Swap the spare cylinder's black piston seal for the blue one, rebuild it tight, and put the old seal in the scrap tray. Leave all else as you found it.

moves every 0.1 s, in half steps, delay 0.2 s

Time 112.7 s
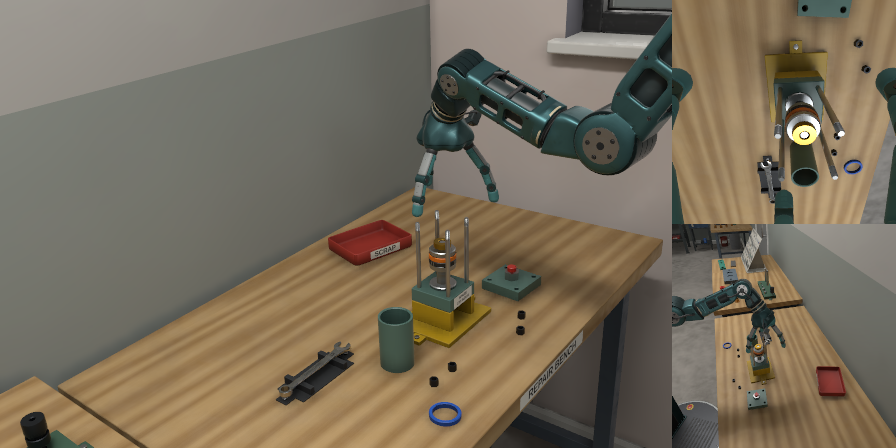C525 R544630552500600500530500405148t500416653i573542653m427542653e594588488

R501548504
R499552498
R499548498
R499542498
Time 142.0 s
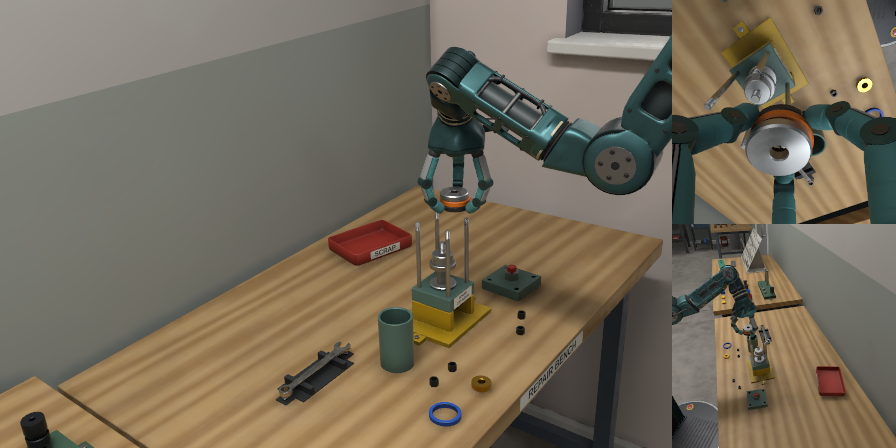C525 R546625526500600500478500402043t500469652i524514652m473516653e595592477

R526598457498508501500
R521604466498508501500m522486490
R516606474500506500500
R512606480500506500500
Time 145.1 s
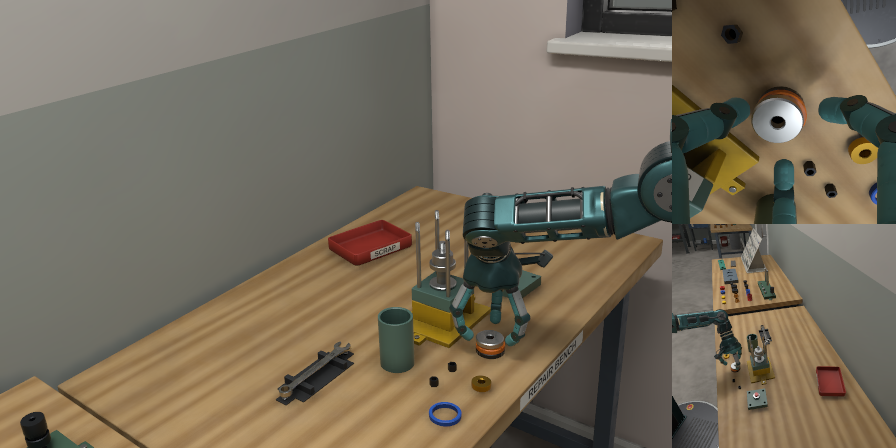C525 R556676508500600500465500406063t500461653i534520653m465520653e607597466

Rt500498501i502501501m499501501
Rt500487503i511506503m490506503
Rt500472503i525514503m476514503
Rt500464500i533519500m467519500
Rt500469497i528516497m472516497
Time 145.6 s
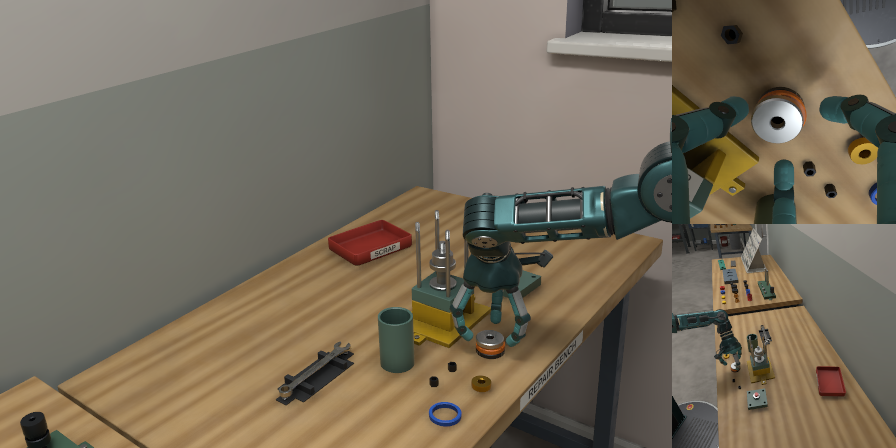C525 R556676508500600500465500406077t500453655i540523655m460523655e607597466

Rt500481496
hold
hold
hold
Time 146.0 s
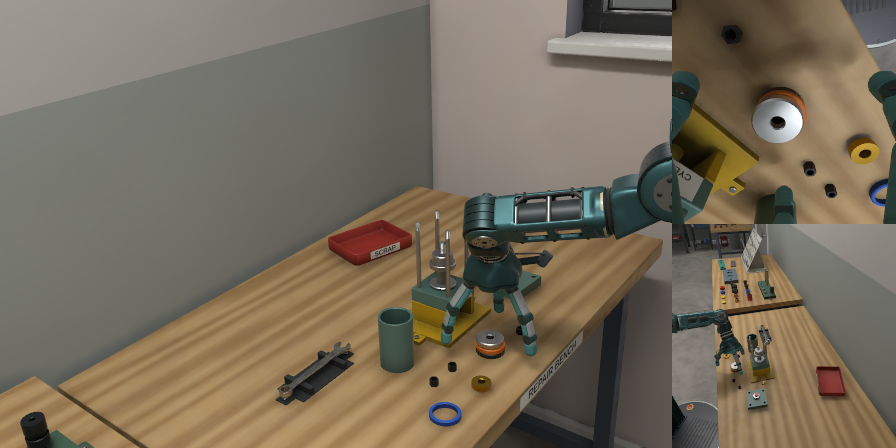C525 R556676508500600500465500406146t500418653i570541654m430541654e607597466

hold
R493494488500490500500t500511500i496498499m504498499
R483488474500480500500t500514501i491495500m509495500
R476486460500472500500t500512500i491495500m510494500
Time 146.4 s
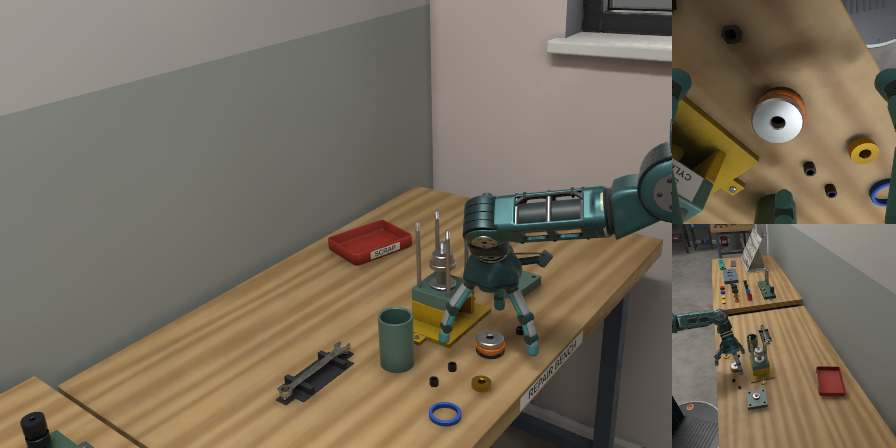C525 R556676508500600500466500406148t500416652i572542653m428542653e607597466

R469488450500466500500t500507500i490494500m510494500
R468492446500464500500t500505500i491495500m509495500
R468494446498464501500t500504500i491495500m510494500
R468496446498464501500t500504500i491495500m510494500
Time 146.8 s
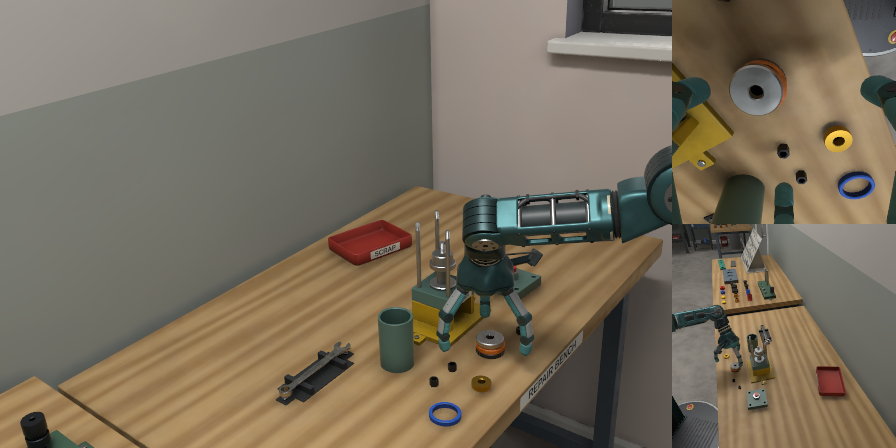C525 R551673500500600500484500401125t500430653i562536653m438536653e608597464

R468496446500466500500t500506500i491495500m510494500
R468494446500466500500t500507500i491495500m510494500
R468494446498464501500t500508500i490494500m510494500
R468496446498464501500t500508499i490494499m510494497
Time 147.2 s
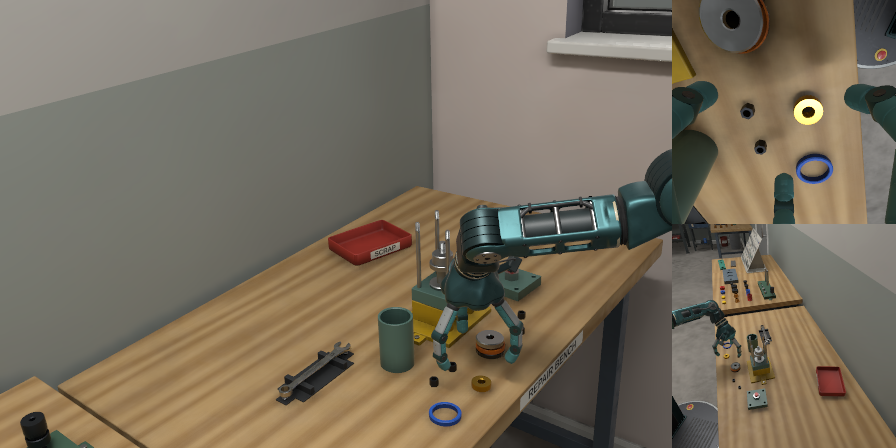C525 R543672488501600501511500401104t500436653i551529653m450529653e608597461

R468498446498466501500t500508499i490494495m510494492
R469498448498466501500t500508500i491495492m504498498
R468498450498466501500t500510500i496497495m504498495
R473498459500472500500t500512494i497499496
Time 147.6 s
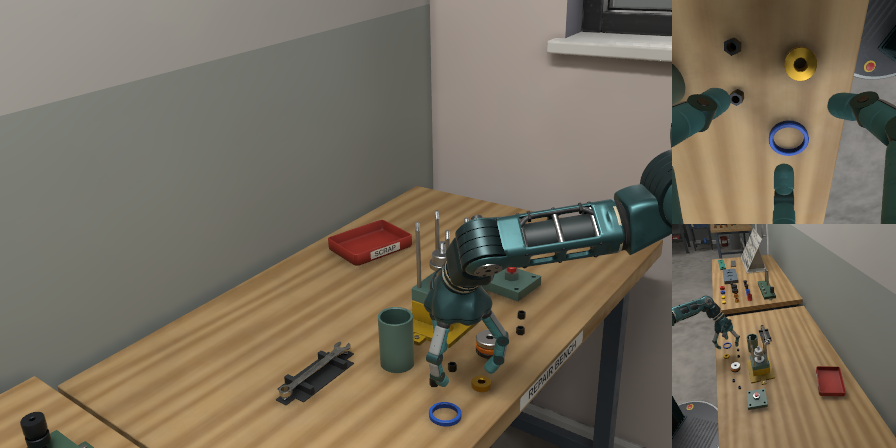C525 R536671476501600500537500407078t500446652i539523651m463521650e606597459

R482498471501482502500t500503499i498499499m502499499
R492498484499490503500t500505500i492495496m508496496
Rt500504496i500500499m500500499
Rt500507498i496498499m504497498
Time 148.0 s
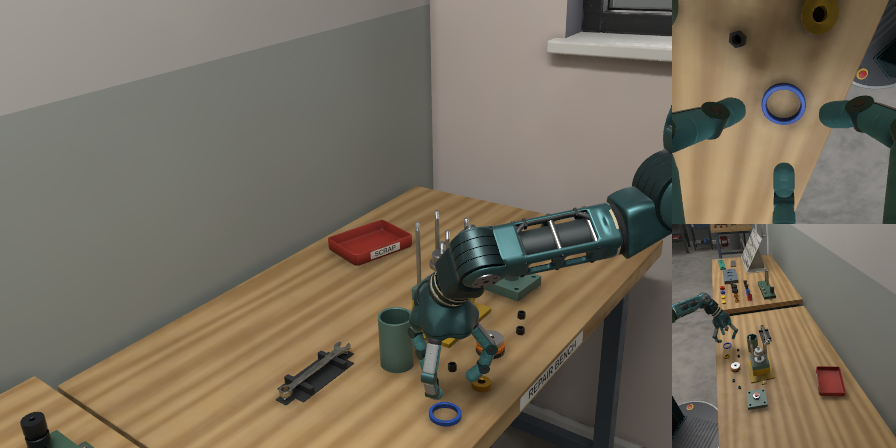C525 R530671467500600501556501417063t500457650i533519645m467519646e604597457

Rt500500498i504502501m496502501
R501504502t500500498
R503518501t500499497
R503532501
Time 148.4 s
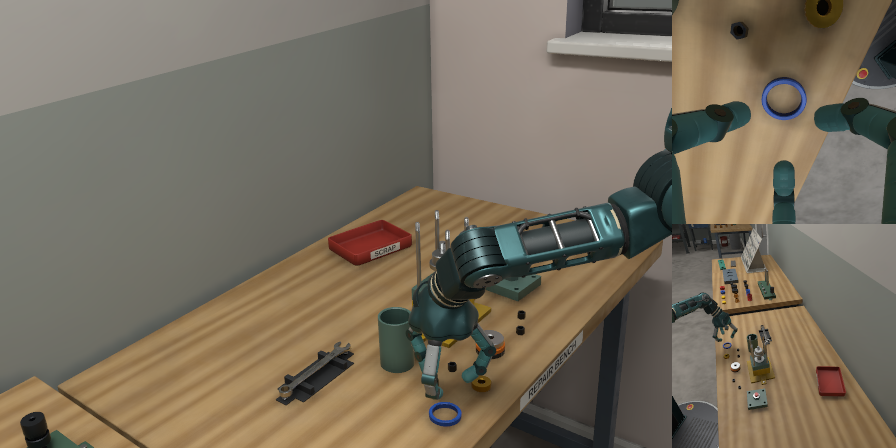C525 R530671467500600500557500418055t500462648i530517644m470517644e604597457

R503542501
R503546501
R503542501
R500530500
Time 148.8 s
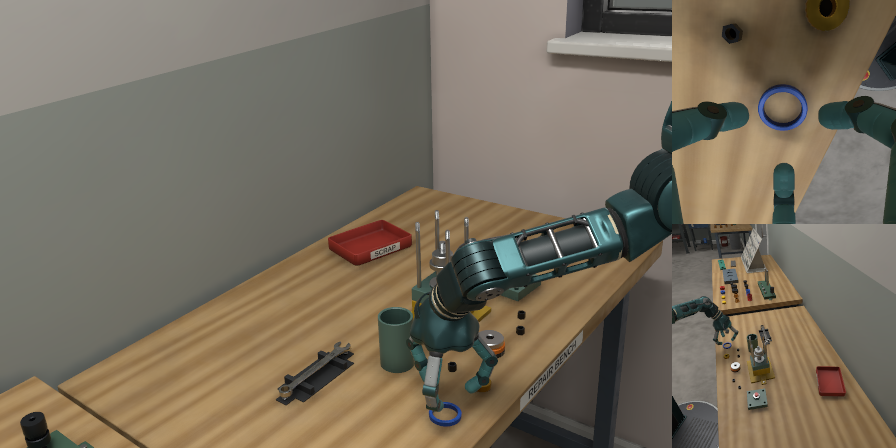C525 R531678467500600500557500418060t500461645i533519644m467519645e601596457

R500522500
R500518500
R500510500
hold
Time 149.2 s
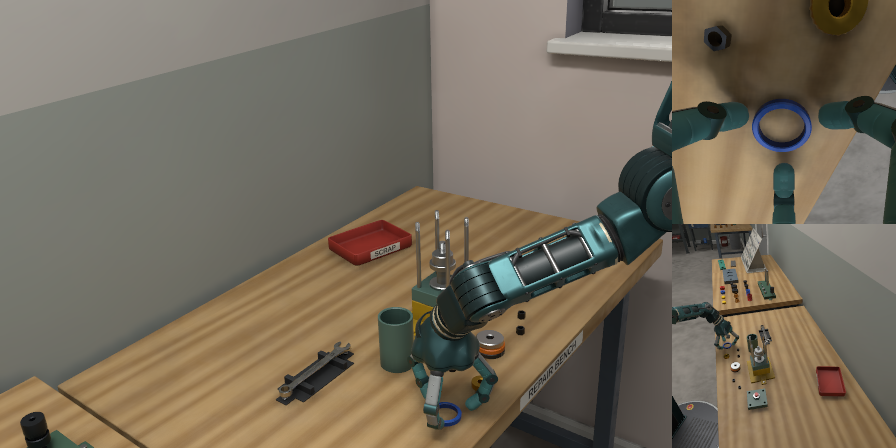C525 R531684467500600500557500418060t500461645i533519644m467519645e599595457

hold
R502504499t500502497i498499496m502499496
R500508500t500506492i496498493m504498493
R500508500i496498493m504498493
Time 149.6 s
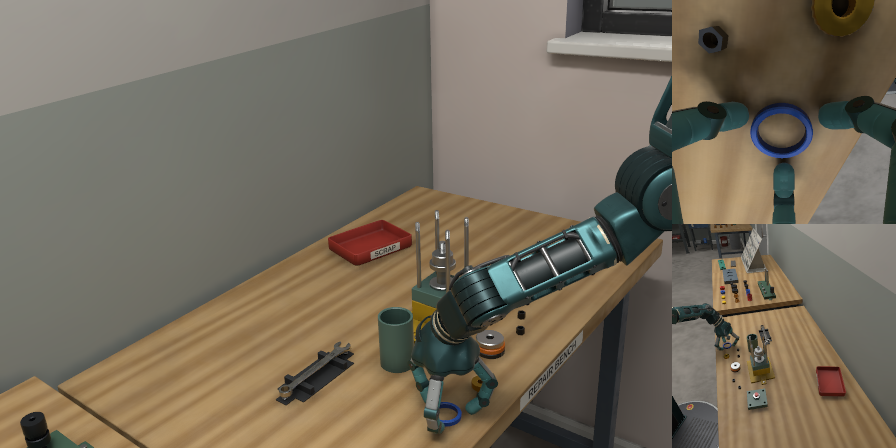C525 R531686467500600500557500418059t500462644i532519644m467519644e598595457

R500506500i496498496m504498495
Ri496497498m504498498
Ri496497499m504498499
R500500500t500502500i496498500m504497500
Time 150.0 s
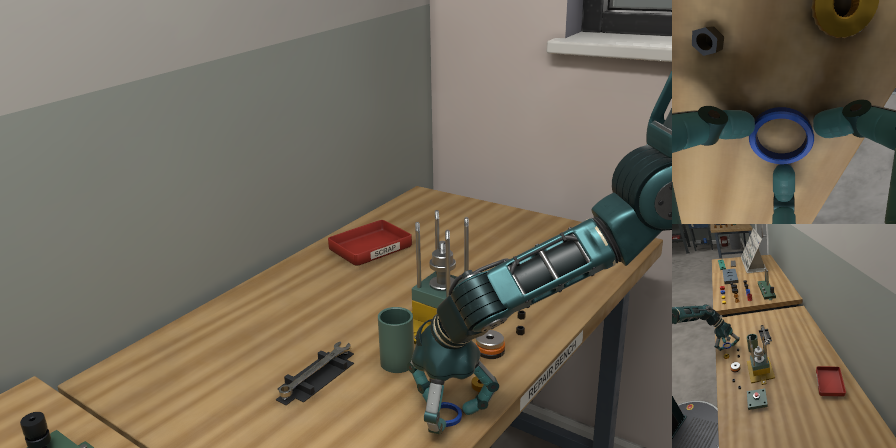C525 R531687467500600500557500418047t500467637i527516637m473516637e597594457

Rt500503500i496497500m505497500
Rt500500501i499500500m501500500
Rt500501500i497498498m503498498
Rt500503499i495497497m505497497
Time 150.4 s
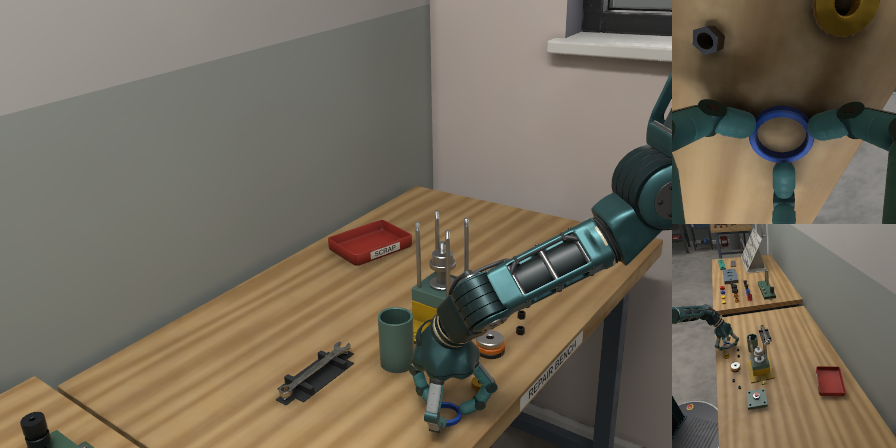C525 R531687467499600500557500418043t500468637i525514637m475514637e597594457

Rm504498497
R501500502
R501484502499500498500m504498498
R501464504
R501444519500504500500t500504499i494497497m505497498
R505430539500506500500t500505498m506497497
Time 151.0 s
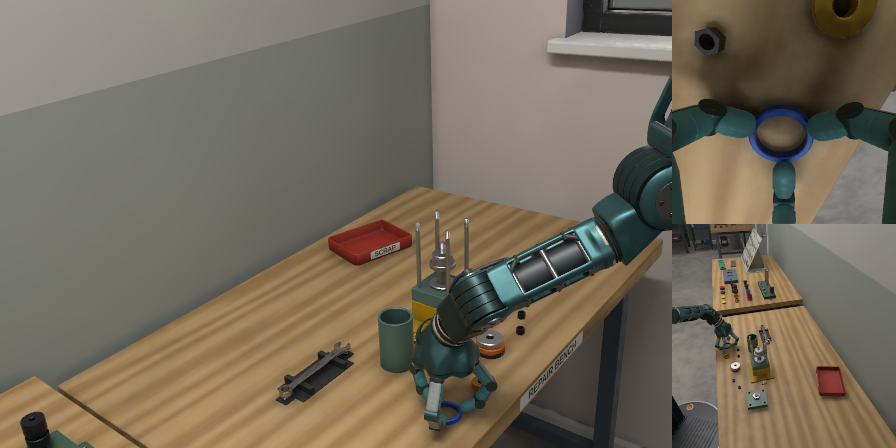C525 R531685467500600500557500418042t500468638i524514637m476514636e599595457

R506424554500508500500i493496496m507496497
R506424564500508500500
R506426569502508499500t500507497i492495495m508495496
R506428569501508497500
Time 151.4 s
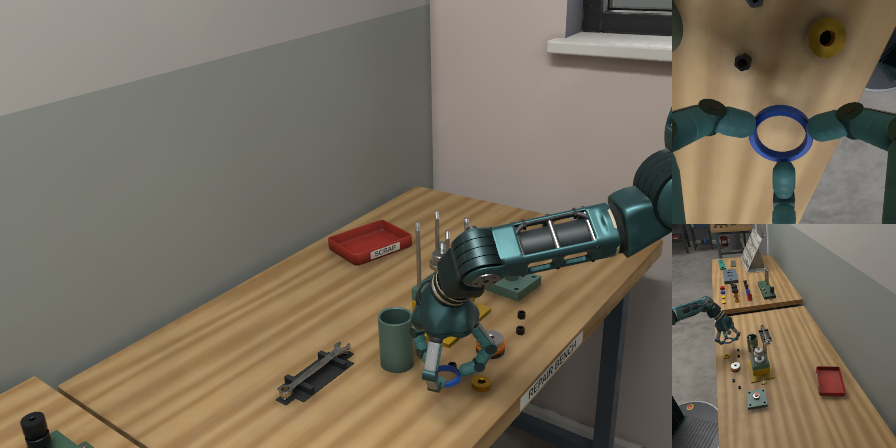C525 R532672475500600500553500415042t500468638i524514636m476514636e605597459

R506430569499508498500i490494495m509494495
R506430571500506500500t500508496i490494494m510494494
R507432572502506499500
R506432575502508499500t500510495i488493493m512493493
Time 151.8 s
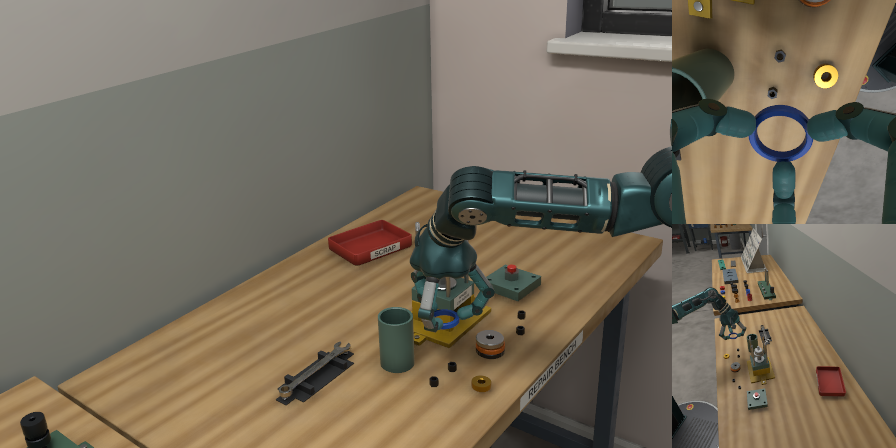C525 R534654492500600499548499412042t500468638i524514636m476514636e606597463

R506434575500508500500
R507436577500508500500t500511495i487492493
R507440579502508499500
R506444581502508499500
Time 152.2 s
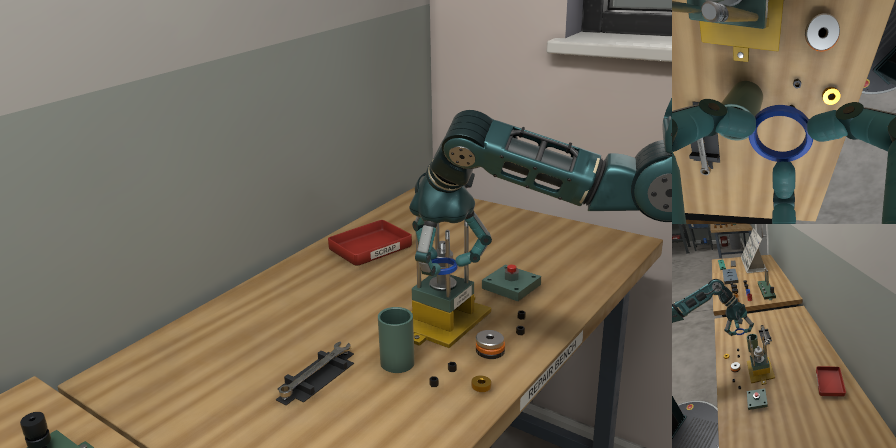C525 R535639508500600499543500410042t500468638i524514636m476514636e602595469

R508450585499508498500
R508464587499508498500
R508500574502508499500
R504536554503506501500
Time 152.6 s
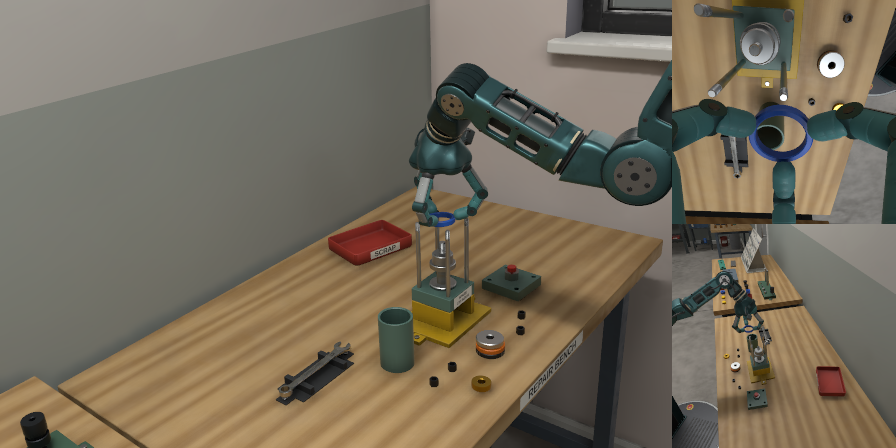C525 R537627526500600499537499407042t500468638i524514637m476514636e595592478

R502552527
R500552506500502500500
R501552497
R499550498
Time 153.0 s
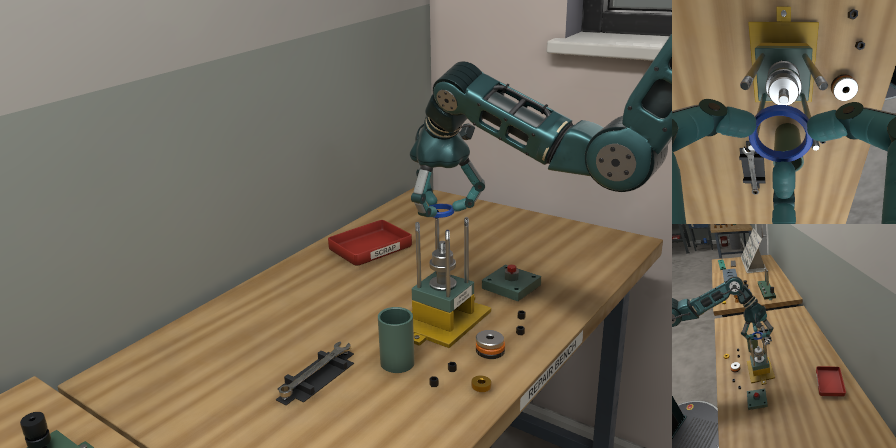C525 R539635536500600500534500406042t500468638i524514637m476514636e596591480

R500546500
R500540500
R503532501
R504524500
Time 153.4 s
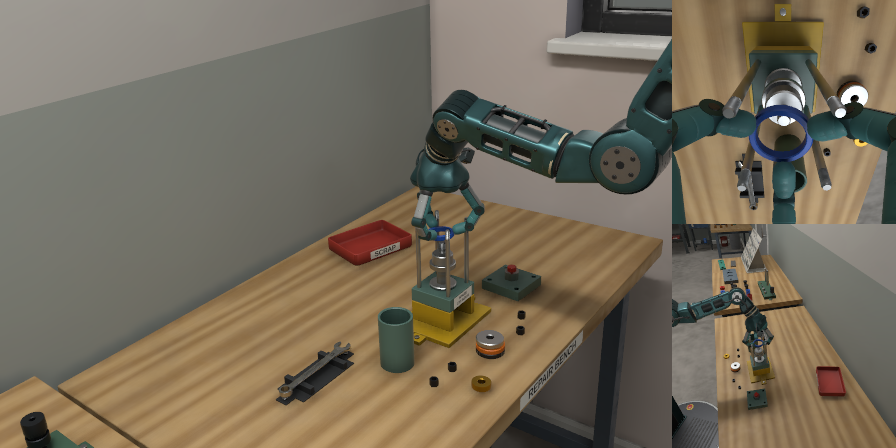C525 R538644536501600499533499406042t500468638i524514637m476514636e596592480

R504518500
R503516501
R502516499
R500516500t500511493
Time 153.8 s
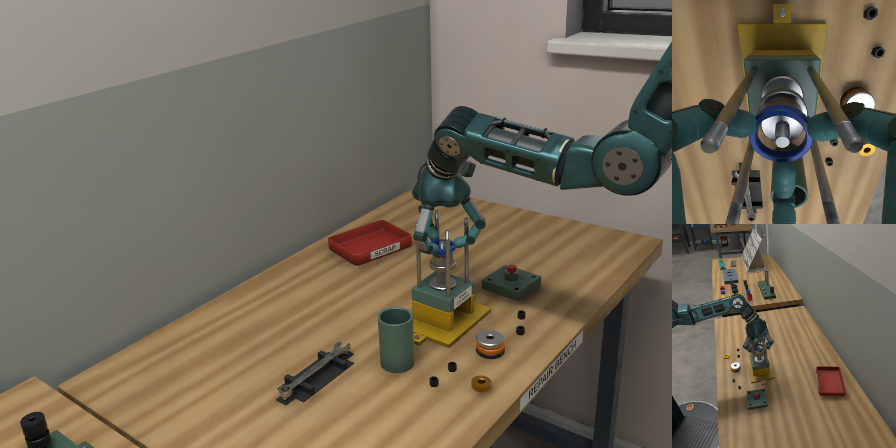C525 R539650536500600500533499406042t500468638i524514637m476514636e597592479

R500516500
R500516500
R500522500
R500524500
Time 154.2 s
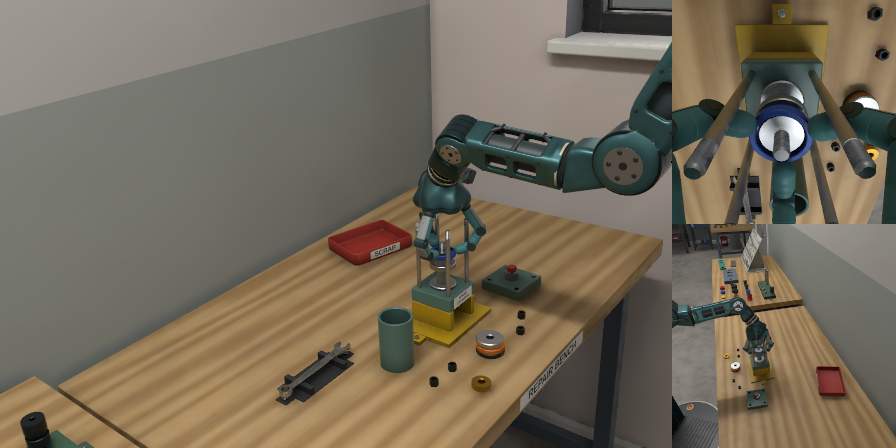C525 R539653536500600500533500406042t500468637i524514637m475514636e597592479

R500526500
R500526500
R500524500
R500528500t500510497i486492492m513492492
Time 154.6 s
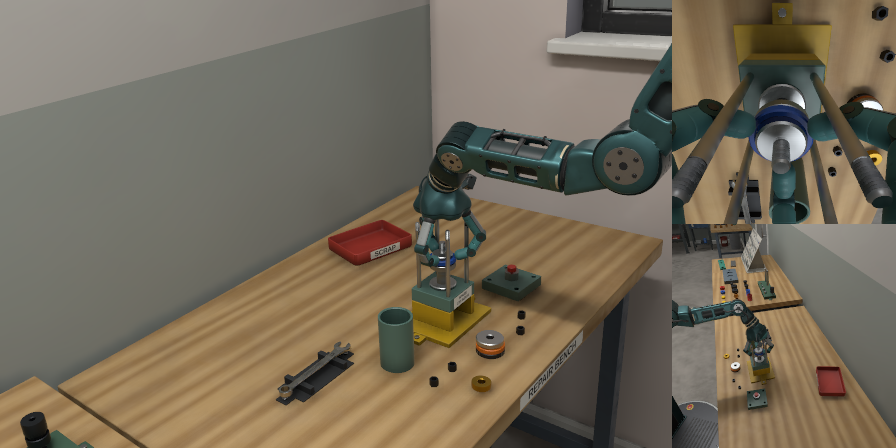C525 R539656536500600500534500406043t500468636i525514636m475514636e597592480

R500530500
hold
hold
R499514498
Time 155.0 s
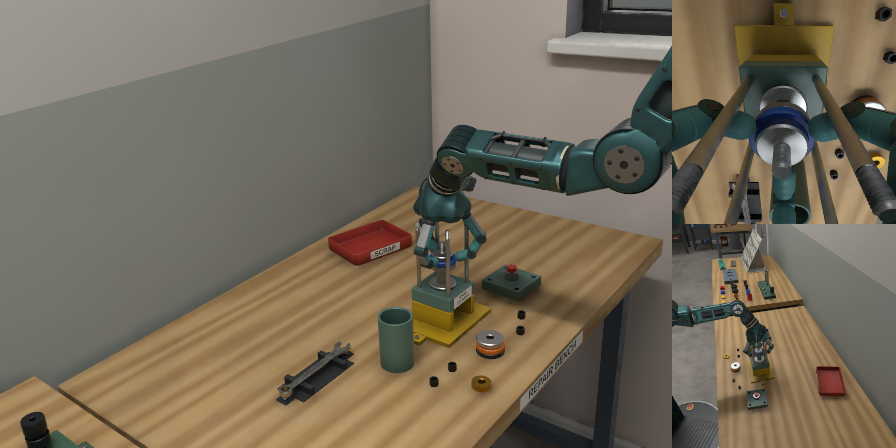C525 R539657536500600501534501406043t500468636i525515635m475514635e596592480

R499504498
R499502498
hold
hold
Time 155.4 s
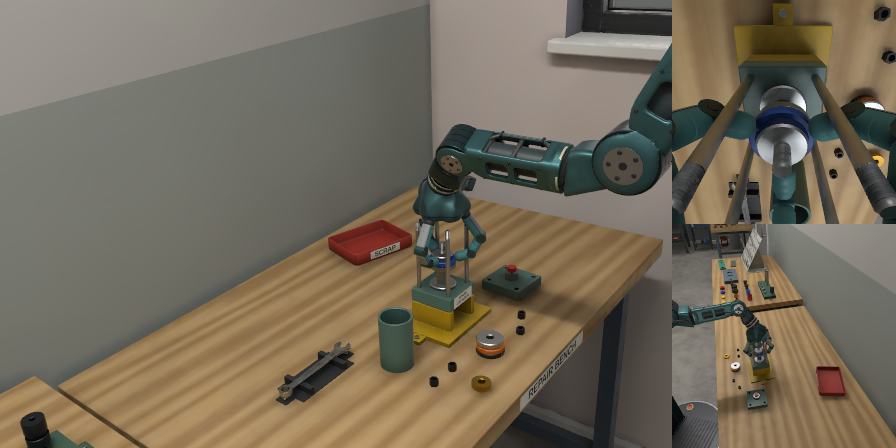C525 R539656536501600500533500406043t500468636i525514636m475514636e597592479

Rt500509497i487493493m512493494
Rt500504503i492496501m507496502
Rt500486514i510506514m489506515
Rt500463517i534520518m465520518
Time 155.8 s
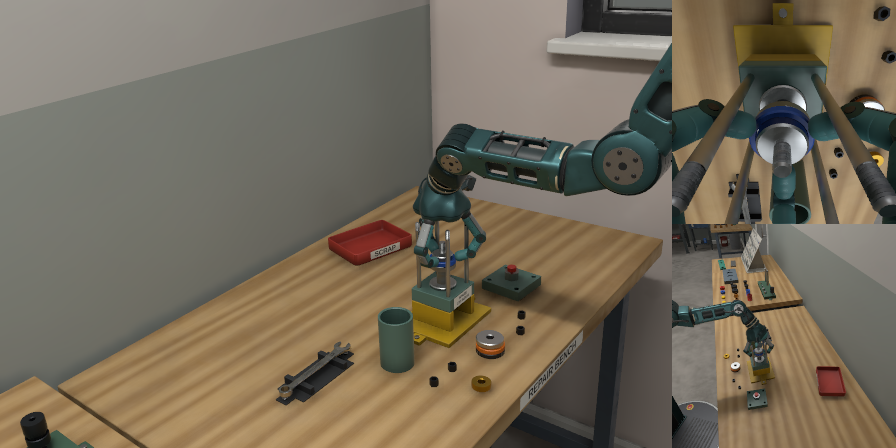C525 R539656536500600500534500406042t500468637i525514637m475514637e597592479

Rt500455512i546526512m454527512
Rt500466503i534520503m466520503
Rt500483499
Rt500490498i508505498m492505498
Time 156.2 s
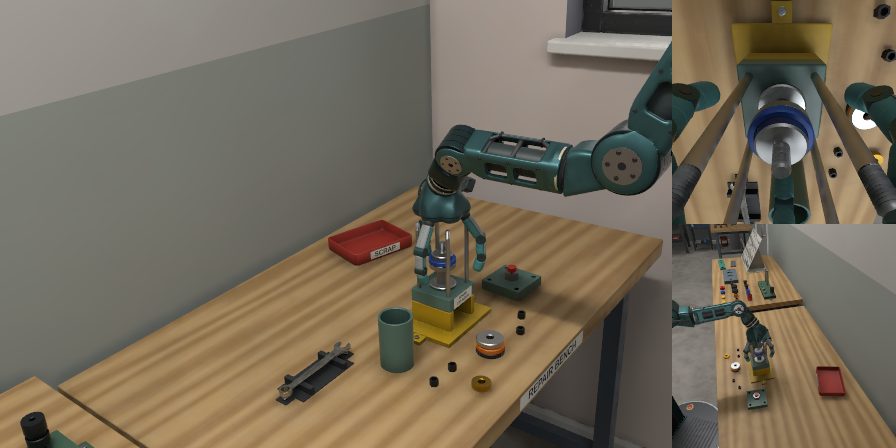C525 R539657536501600500534499406133t500425654i565538654m435538654e597592479

hold
hold
Rt500499500
R500498500t500503500i498499500m502499500
